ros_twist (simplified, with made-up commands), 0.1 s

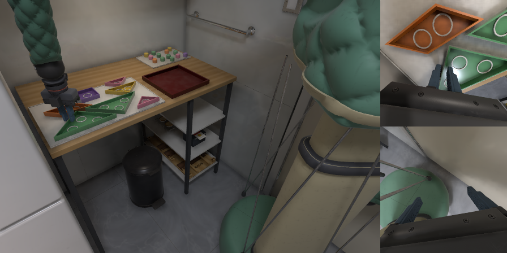R 22 -272 449, 40 -1 -92, -4 -100 -1, 110. L 122 940 881, 0 -1 -100, -10 -99 1, 16. Base. Camera -589 511 1405, 79 -5 -62, -3 -100 4

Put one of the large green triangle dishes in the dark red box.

right_twist: {linear: {x: 0.000, y: 0.000, z: 0.000}, angular: {x: 0.00, y: 0.00, z: 0.00}}
right_gripper: {position: 0.110}
left_twist: {linear: {x: 0.000, y: 0.000, z: 0.000}, angular: {x: 0.00, y: 0.00, z: 0.00}}
left_gripper: {position: 0.016}
cmd_vel: {linear: {x: 0.000, y: 0.000}, angular: {z: 0.00}}
